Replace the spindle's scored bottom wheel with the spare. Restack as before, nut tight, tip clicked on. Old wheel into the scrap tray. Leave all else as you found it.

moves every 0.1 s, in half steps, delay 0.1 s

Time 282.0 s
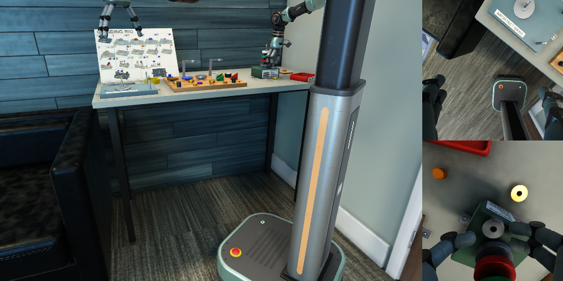C523 R587553633493600505437500422041t500471630i512528630m488528630e628464566 L422506502500600500563500578126t500575645i512426647m488426647e480474455

R501508496
R501508496
R499506496
hold
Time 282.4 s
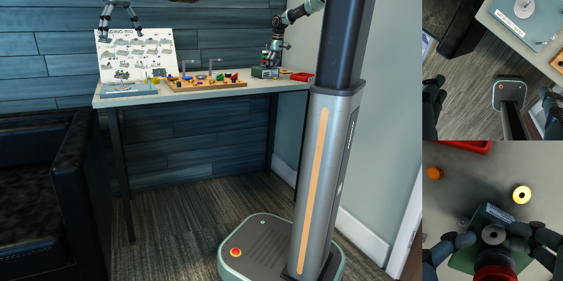C523 R587556633493600505437500422041t500471630i512528630m488528630e626465565 L422506502500600500563500578126t500575645i512426647m488426647e480474455

hold
R501498498
Rt500504500i500496501m500496501
Rt500505500
Ri500495501m500495501
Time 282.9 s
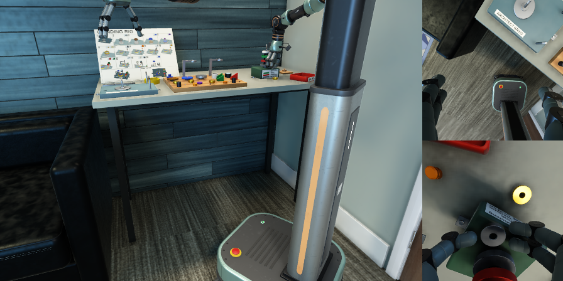C523 R587556633493600505437500422037t500473630i512527630m488527631e626466565 L422506502500600500563500578126t500575645i512426647m488426647e480474455

Rt500503500i500495500m500495500
R502500499i500495500m500494500
Rt500502499i500495500m500494499
Rt500503500i500495501m500495500
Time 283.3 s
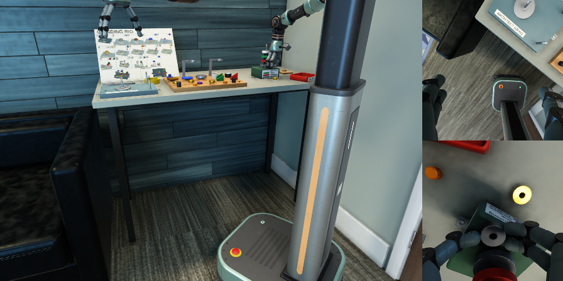C523 R587556633493600505437500422028t500476630i512522630m488521631e626466565 L422506502500600500563500578126t500575645i512426647m488426647e480474455

Rt500503500i500496501m500495500
Rt500500499i500500501m500499499
Rt500501498i500499499m500498498
Rt500504497i500498498m500497497
Ri500497499
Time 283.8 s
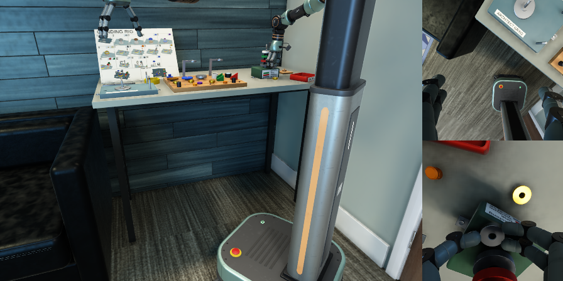C523 R587556633493600505437500422025t500477629i512519630m488518631e626466565 L422506502500600500563500578126t500575645i512426647m488426647e480474455

Rt500505499i500497500m500496500
Rt500503499m500497499
Rm500497499
Rt500504499
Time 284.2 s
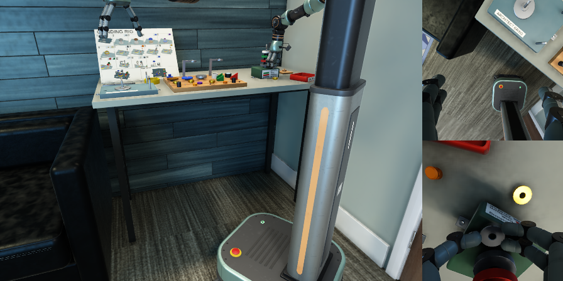C523 R587556633493600505437500422023t500478629i512519630m488517631e626466565 L422506502500600500563500578126t500575645i512426647m488426647e480474455

Rt500503499
Rt500504499m500496499
R501492496t500505498i500496499
R502488494m500496498
R504484495t500504499i500497499
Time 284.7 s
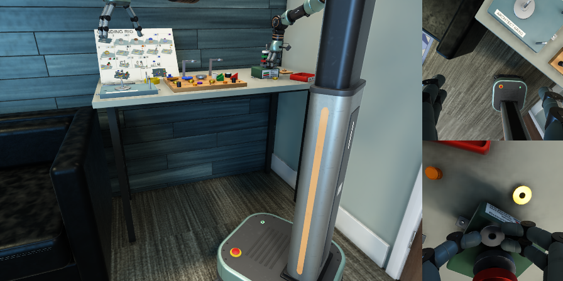C523 R587556633493600505437500422023t500478629i512519630m488517631e626465565 L422506502500600500563500578126t500575645i512426647m488426647e480474455

R504484495t500503499m500497499
R501488496
hold
hold
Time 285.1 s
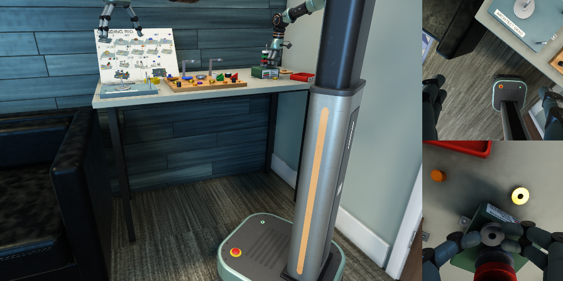C523 R588554632493600505437500422023t500478629i512519630m488517631e629464565 L422506502500600500563500578126t500575645i512426647m488426647e480474455

hold
hold
hold
R503478497
R503456497
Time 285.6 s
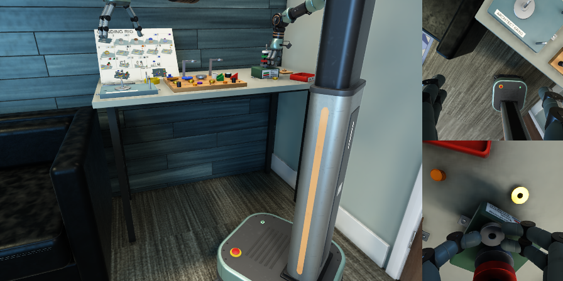C523 R588553632493600505437500422023t500478629i512519630m488517631e629464565 L422506502500600500563500578126t500575645i512426647m488426647e480474455

R503440497
R501430496
R502424494
R501426496
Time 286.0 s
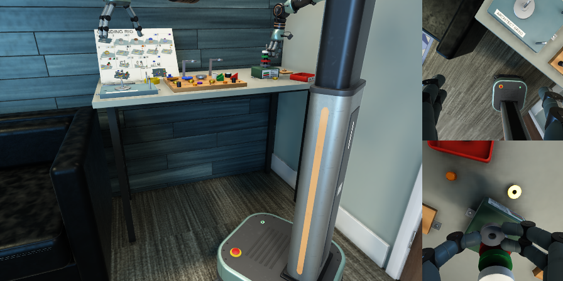C523 R588540632493600506437500422023t500478629i512519630m488517631e636455568 L422506502500600500563500578126t500575645i512426647m488426647e480474455

R494430500500508500500
R486436506498516499500
R475444513497526497500
R469456520497530497500
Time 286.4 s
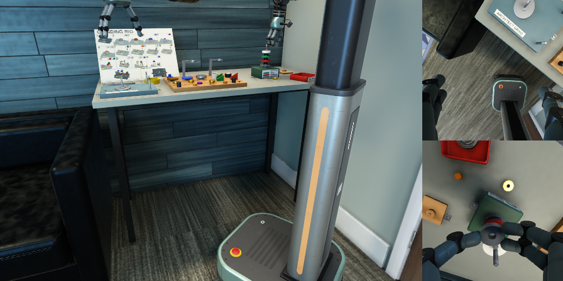C523 R586526633495600506431500427023t500478629i512519630m488517631e641441574 L422506502500600500563500578126t500575645i512426647m488426647e480474455

R466472523498522499500
R468490524
R474502517
R484508510
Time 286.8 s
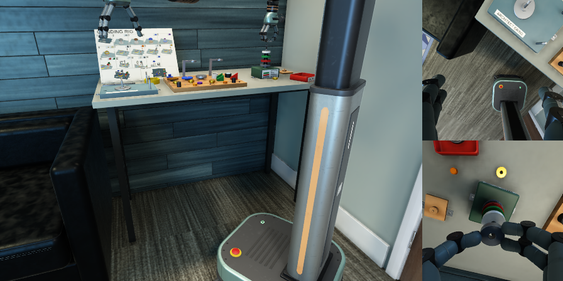C523 R579522639496600505423500437023t500478629i512519630m488517631e633449575 L422506502500600500563500578126t500575645i512426647m488426647e480474455

R493506502
hold
R501498496
hold
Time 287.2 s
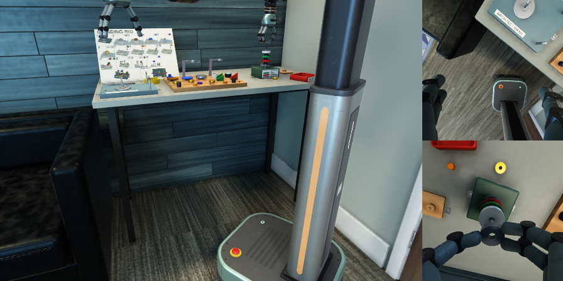C523 R577524640496600505423500437023t500478629i512519630m488517631e629453575 L422506502500600500563500578126t500575645i512426647m488426647e480474455

hold
R501500498
R501502498
R503504497
R503506497
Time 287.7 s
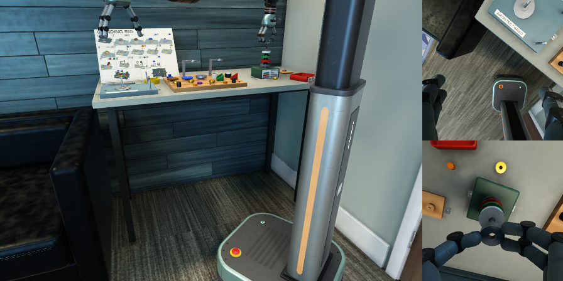C523 R577524640496600505423500437023t500478629i512519630m488517631e628454575 L422506502500600500563500578126t500575645i512426647m488426647e480474455

R501508496
R499506496
R499508496
R501506496
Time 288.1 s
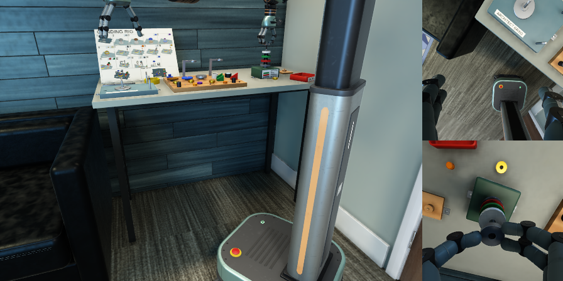C523 R578526640496600505423500437023t500478629i512519630m488517631e628455574 L422506502500600500563500578126t500575645i512426647m488426647e480474455

R501502496
hold
hold
R501504496
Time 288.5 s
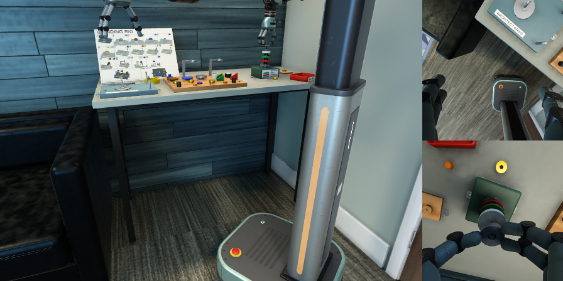C523 R578528640496600505423500437023t500478629i512519630m488517631e627456574 L422506502500600500563500578126t500575645i512426647m488426647e480474455

R501512496
R501516498
R501516498
R501512496
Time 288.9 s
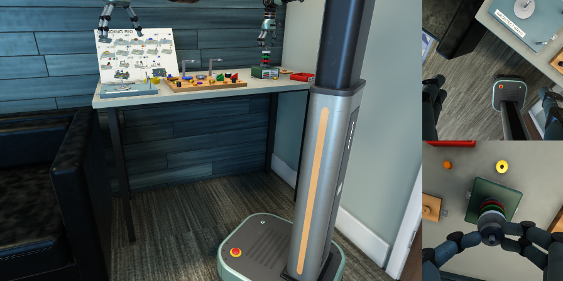C523 R578530640496600505423500436023t500478629i512519630m488517631e626457573 L422506502500600500563500578126t500575645i512426647m488426647e480474455

R501508496
R501506496
R501506496t500502499i500498499
Rt500501500i500499500m500499500
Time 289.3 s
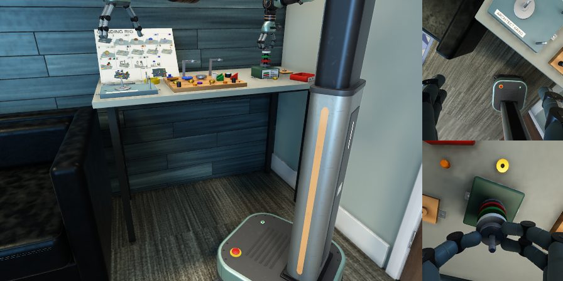C523 R578533640496600505423500437023t500478629i512519630m488517631e625459573 L422506502500600500563500578126t500575645i512426647m488426647e480474455

Rt500499500i500501500m500501500
Rt500498500i500502500m500502500
Rt500497500i500504500m500504500
Rt500496500i500505500m500505500
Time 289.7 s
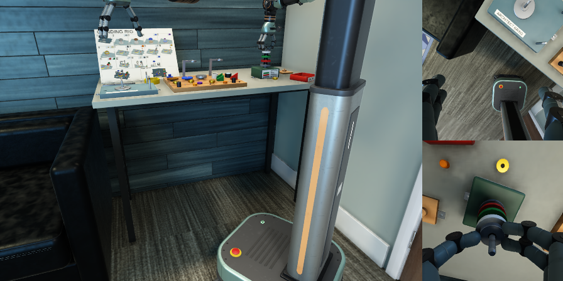C523 R578534640496600505423500437026t500476630i512520631m488518631e625459572 L422506502500600500563500578126t500575645i512426647m488426647e480474455

Rt500495500i500507500m500509500
hold
Rt500498500
hold
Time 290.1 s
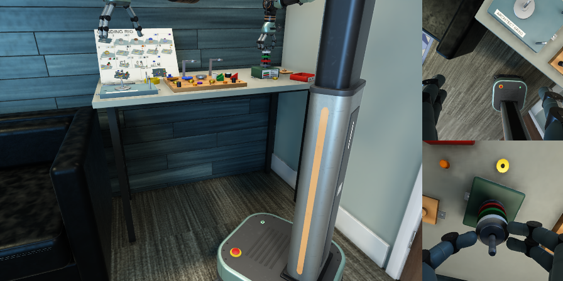C523 R578534640496600505423500437038t500471630i512526631m488526631e625459573 L422506502500600500563500578126t500575645i512426647m488426647e480474455

hold
Rm500500499
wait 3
R505486491501502498500
R513478479501504498500
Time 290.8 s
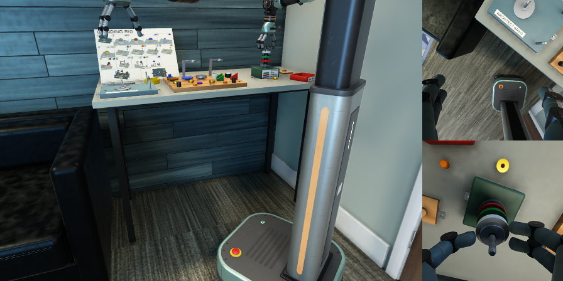C523 R578533640496600505423500437040t500471630i512528631m488528630e625459573 L422506502500600500563500578126t500575645i512426647m488426647e480474455

R530484455500510500500
R543494434500516500500
R544500430498518499500
R531500445498514501500
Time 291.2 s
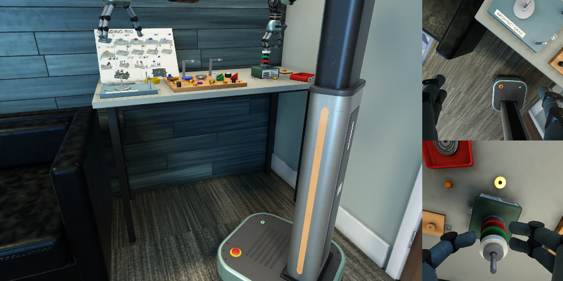C523 R584531630498600506417501444040t500471630i512528631m488528630e637450572 L422506502500600500563500578126t500575645i512426647m488426647e480474455

R516500467
R503498489
R498496499500500500500
R500496500
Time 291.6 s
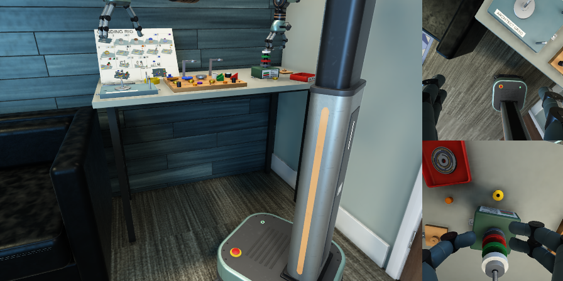C523 R587532625497600505415500448040t500471630i512528631m488528630e643441573 L422506502500600500563500578126t500575645i512426647m488426647e480474455

hold
hold
hold
Rt500499502i500502502m500502502
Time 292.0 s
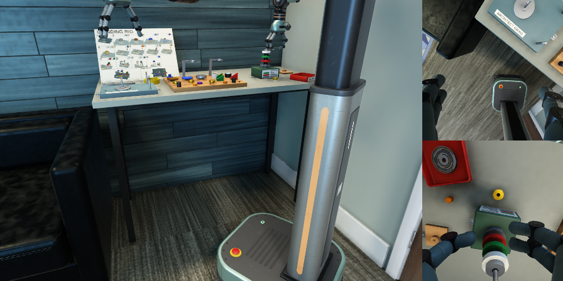C523 R587532625497600505415500448040t500471630i512528631m488528630e643441573 L422506502500600500563500578126t500575645i512426647m488426647e480474455

Rt500490510i500512510m500511510
Rt500473516i500528516m500528516
Rt500465514i500534514m500535514
Rt500470507i500529507m500529507
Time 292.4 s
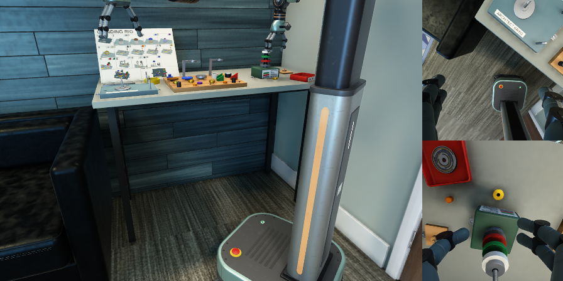C523 R587532625497600505415500448077t500453643i512548644m488547644e643441573 L422506502500600500563500578126t500575645i512426647m488426647e480474455

Rt500480500i500516501
Rt500489498i500510499m500510499
hold
hold
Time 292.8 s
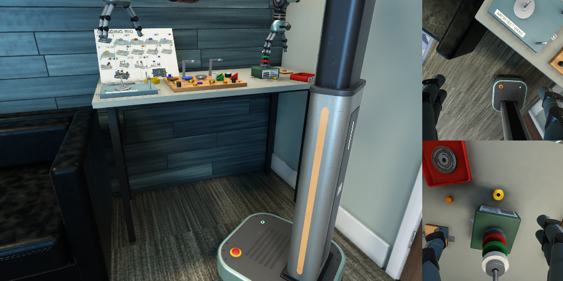C523 R587532625497600505415500448126t500426646i512572647m488572647e643441573 L422506502500600500563500578126t500575645i512426647m488426647e480474455

R500512492498500499500t500511500i500491500m500491500
R502532486t500513500i500488500m500488500
R503554478499500498500t500512499i500490499m500489499
R502570473497500497500t500508499i500490499m500490499
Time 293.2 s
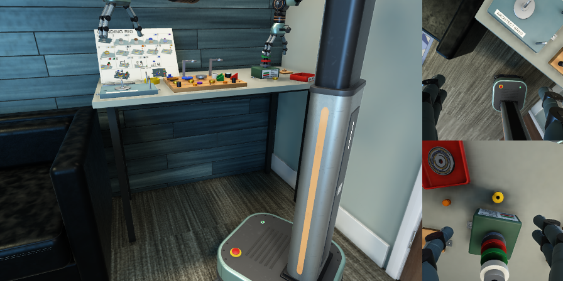C523 R588537624498600504415500448110t500436646i512563647m488563647e642446571 L422506502500600500563500578126t500575645i512426647m488426647e480474455

R500576471t500506500i500489500m500489500
R500572473497500497500t500505500i500488500m500488500
R501558477497500497500t500505500i500488500m500488500
R501540482t500507500i500489500m500488500
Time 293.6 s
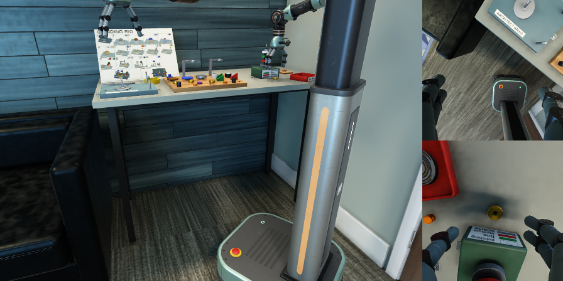C523 R587553618500600501415500448090t500444646i512551647m488550647e636461562 L422506502500600500563500578126t500575645i512426647m488426647e480474455

R501518490t500508500i500488500m500488500
Rt500508500i500488500m500488500
R501496498500500500500t500509500i500488500m500488500
Rt500509500i500488500m500489500
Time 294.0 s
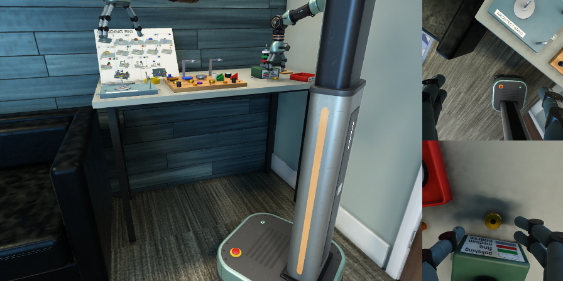C523 R587557617500600500415500448067t500453646i512537647m488536647e633465559 L422506502500600500563500578126t500575645i512426647m488426647e480474455

Rt500509500i500495500m500495500
Rt500511500i500495500m500495500
Rt500512500
R501498498t500502500i500496500
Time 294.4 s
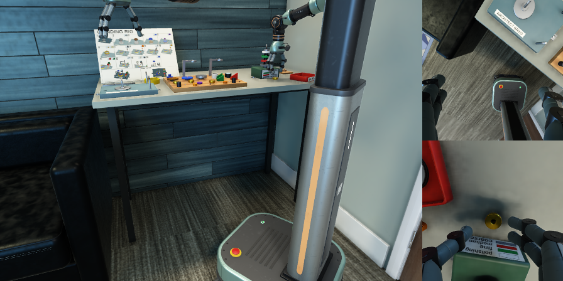C523 R588556617500600500415500448047t500465646i512528647m488528647e633465560 L422506502500600500563500578126t500575645i512426647m488426647e480474455

R501508498t500501500i500499500m500499500
R501520496t500503499i500498499m500498499
R501526496t500510498i500494498m500494498
R501528496t500504500i500501500m500501500
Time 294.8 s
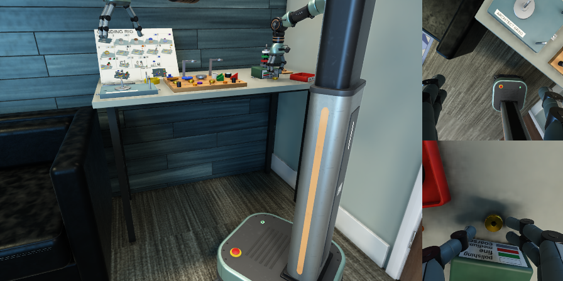C523 R588560617500600500415500448039t500469645i512525646m488526646e631467559 L422506502500600500563500578126t500575645i512426647m488426647e480474455

R501526498t500504500i500498500m500497500
R501520496t500498501i500503501m500503501
R501512498
hold
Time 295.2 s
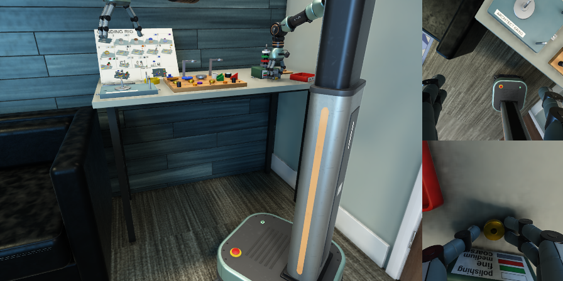C523 R588565617500600500415500447034t500473645i512525646m488525646e628470558 L422506502500600500563500578126t500575645i512426647m488426647e480474455

hold
R501496496t500502500i500498500m500498500
Rt500505500i500495500m500495500
hold
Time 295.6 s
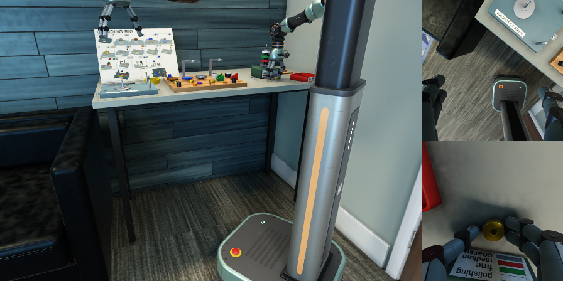C523 R588565617500600500415500447035t500473645i512525647m488525646e627471557 L422506502500600500563500578126t500575645i512426647m488426647e480474455

Rt500505500i500495500m500496500
Rt500505500i500495500m500496500
Rt500505500i500495500m500496500
Rt500499500i500495500m500501500
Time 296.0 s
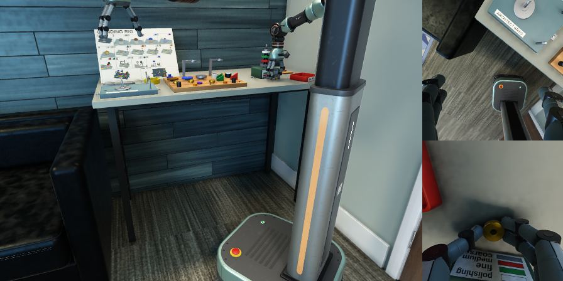C523 R588565617500600500415500448024t500479646i512519647m488521647e627471557 L422506502500600500563500578126t500575645i512426647m488426647e480474455

Rt500505498i500497499m500497499
Rt500511496i500493497m500492497
Rt500514495i500492497m500490497
Rt500511496m500492498
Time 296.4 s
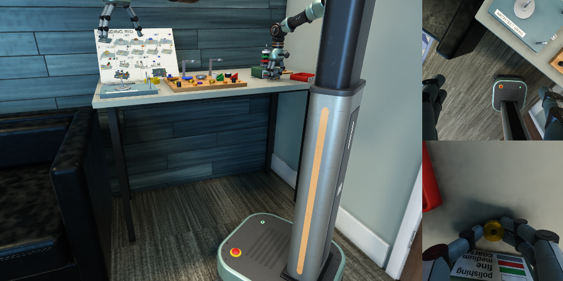C523 R588565617500600500415500448022t500480645i512518646m488520646e627471557 L422506502500600500563500578126t500575645i512426647m488426647e480474455

Rm500491497
Rt500511496i500491497
hold
hold
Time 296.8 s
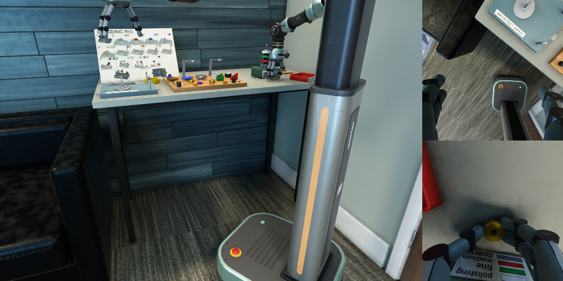C523 R588565617500600500415500448021t500481645i512518646m488520646e627471557 L422506502500600500563500578126t500575645i512426647m488426647e480474455

Rt500512496m500490497
hold
R500498500i500490497
Rt500513495
Ri500490496m500489497
hold
Rt500514495i500490496
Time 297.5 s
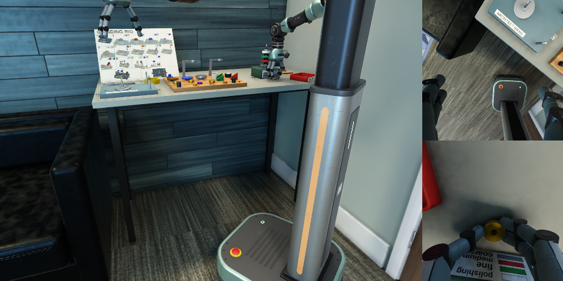C523 R588565617500600500415500448021t500481645i512518646m488520646e627471558 L422506502500600500563500578126t500575645i512426647m488426647e480474455

R501496496i500490496
R501490496i500489496m500488496
R501482498t500515494
R498464499
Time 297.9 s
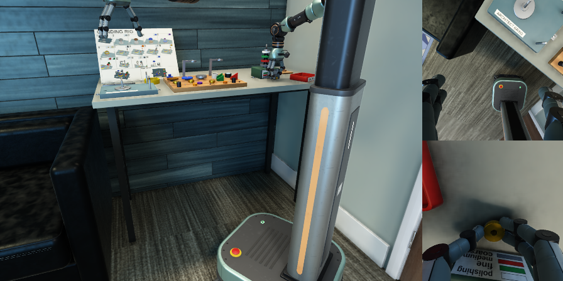C523 R588564617500600500415500447021t500481645i512517646m488520646e627470558 L422506502500600500563500578126t500575645i512426647m488426647e480474455

R492444498
R492442498500492500500
R490452499500480500500
R485460500500470500500
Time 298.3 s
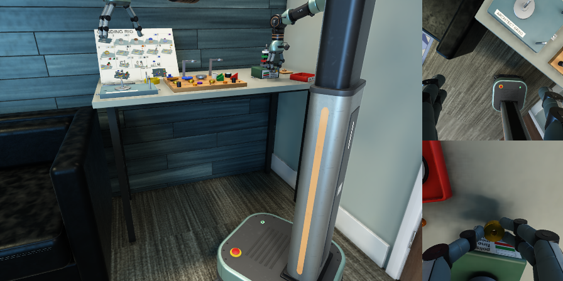C523 R586554617500600500417500444021t500481645i512517646m488520646e633465560 L422506502500600500563500578126t500575645i512426647m488426647e480474455

R481460501500466500500
R479456502500462500500
R477454501500462500500
R477454501500464500500
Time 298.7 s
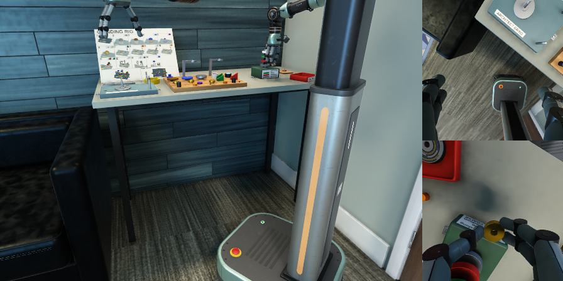C523 R582546618500600500434500425021t500481645i512517646m488520646e634462563 L422506502500600500563500578126t500575645i512426647m488426647e480474455

R477454501500464500500
R480456502500464500500
R484458506500462500500
R486462506499462502500
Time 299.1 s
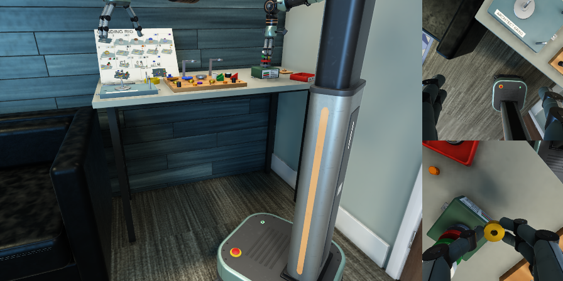C523 R577537619501600500457501410021t500481645i512517646m488520646e634459566 L422506502500600500563500578126t500575645i512426647m488426647e480474455

R487464509499462502500
R490466512500462500500
R492468512500462500500
R494468519500464500500
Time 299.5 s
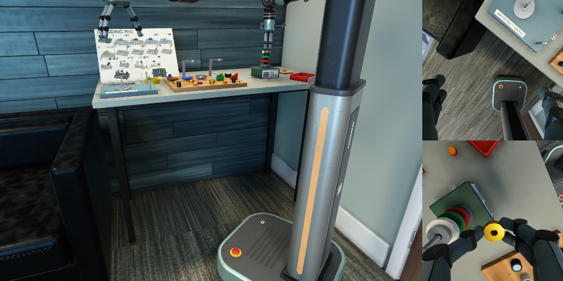C523 R575530622500600500484500401021t500481645i512517646m488520646e634457569 L422506502500600500563500578126t500575645i512426647m488426647e480474455

R497466524500464500500
R500466529500462500500
R503468532500462500500
R506472535500464500500
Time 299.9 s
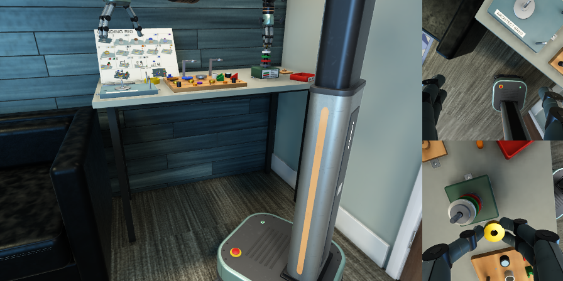C523 R574524628500600500512500401021t500481645i512517646m488520646e632454572 L422506502500600500563500578126t500575645i512426647m488426647e480474455

R509474538500464500500
R513478539502462501500
R513482539502462499500
R512490529501472498500
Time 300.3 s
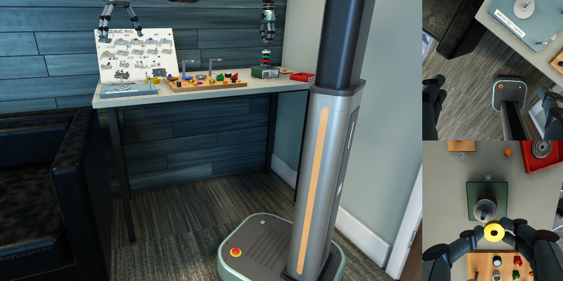C523 R576519637500600500539500408021t500481645i512517646m488520646e628453576 L422506502500600500563500578126t500575645i512426647m488426647e480474455

R507500517500482500500
R504502507
R502500501502498501500
hold
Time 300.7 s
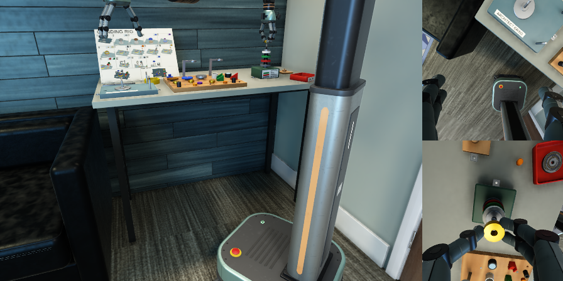C523 R577519641500600500549500413021t500481645i512517646m488520646e625454577 L422506502500600500563500578126t500575645i512426647m488426647e480474455

R502496494
hold
hold
R501498498
R502502499
